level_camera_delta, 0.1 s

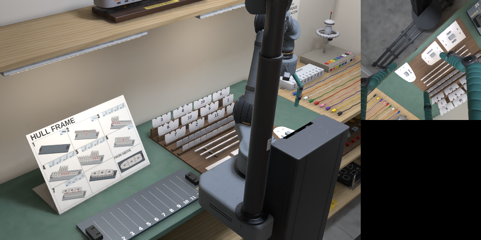R 384 871 1538, 0 100 0, -76 0 -66, 128. Base. Camera 1125, 0 53 85, 100 -1 0

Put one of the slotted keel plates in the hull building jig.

R500503500
